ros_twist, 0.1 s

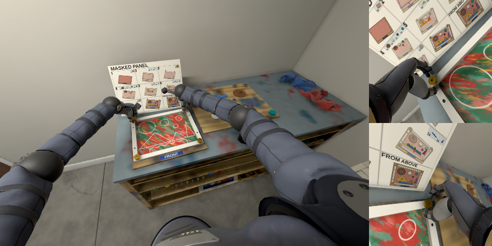R 731 -214 919, 0 -1 -100, 82 -57 0, 34, tips 15 22 124, 24 71 125, 6 71 125, -10 41 63, -21 39 57. L 731 108 919, 0 1 -100, -97 26 0, 34, tips 15 -23 124, 24 -71 125, 6 -71 125, -10 -40 63, -22 -40 57. Base. Head -17 49. Camera 124 -23 1499, 63 -19 -75, -29 -96 0

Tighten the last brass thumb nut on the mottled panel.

right_twist: {linear: {x: 0.000, y: 0.000, z: 0.000}, angular: {x: 0.03, y: 0.03, z: 1.64}}
right_gripper: {position: 0.034}
right_thumb: {thumb_x: 0.000, thumb_y: 0.000, thumb_z: 0.000}
right_index: {index_x: 0.000, index_y: 0.000, index_z: 0.000}
right_middle: {middle_x: 0.000, middle_y: 0.011, middle_z: 0.001}
right_ring: {ring_x: 0.000, ring_y: 0.000, ring_z: 0.000}
right_little: {little_x: 0.000, little_y: 0.000, little_z: 0.000}
left_twist: {linear: {x: 0.004, y: -0.001, z: 0.000}, angular: {x: -0.01, y: -0.04, z: 1.63}}
left_gripper: {position: 0.034}
left_thumb: {thumb_x: 0.000, thumb_y: 0.000, thumb_z: 0.000}
left_index: {index_x: 0.000, index_y: 0.000, index_z: 0.000}
left_middle: {middle_x: 0.000, middle_y: 0.000, middle_z: 0.000}
left_ring: {ring_x: 0.001, ring_y: 0.000, ring_z: 0.012}
left_little: {little_x: -0.004, little_y: 0.000, little_z: 0.013}
cmd_vel: {linear: {x: 0.000, y: 0.000}, angular: {z: 0.00}}
head: {pan: 0.00, tilt: 0.00}
